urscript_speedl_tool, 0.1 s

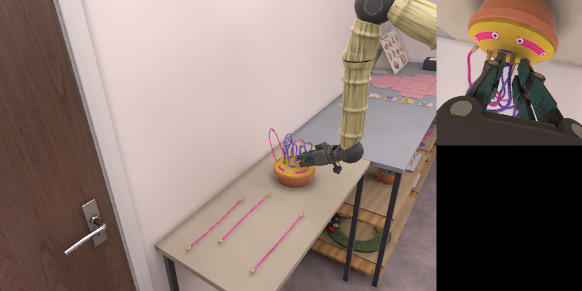R 299 724 1169, -50 52 69, -81 0 -59, 22. Base. Camera 847, -4 48 88, 100 8 0

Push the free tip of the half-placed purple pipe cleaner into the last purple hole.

speedl(in_tool([0.009, -0.003, -0.023, 0.00, 0.00, 0.00]), a=5)
rq_move(204)
set_base([0.000, 0.000, 0.00])
